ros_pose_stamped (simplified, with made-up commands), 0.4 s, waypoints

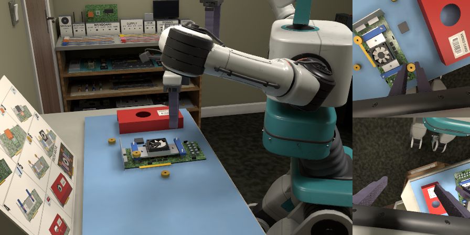R 339 -155 1126, 0 0 -100, 0 100 0, 128. L 398 121 935, 0 0 -100, 18 -98 0, 20. Base. Camera 137 1061 1393, 24 -88 -41, -97 -26 0
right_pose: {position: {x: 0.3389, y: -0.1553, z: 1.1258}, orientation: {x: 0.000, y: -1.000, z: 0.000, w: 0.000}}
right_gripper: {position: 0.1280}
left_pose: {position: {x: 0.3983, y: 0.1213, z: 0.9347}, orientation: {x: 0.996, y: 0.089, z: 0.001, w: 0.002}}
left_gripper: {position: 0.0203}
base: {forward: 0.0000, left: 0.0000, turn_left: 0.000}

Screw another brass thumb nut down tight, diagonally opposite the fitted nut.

left_pose: {position: {x: 0.3866, y: 0.1395, z: 0.9348}, orientation: {x: 0.881, y: 0.472, z: 0.000, w: -0.002}}
left_gripper: {position: 0.0124}
base: {forward: -0.0001, left: 0.0000, turn_left: 0.000}
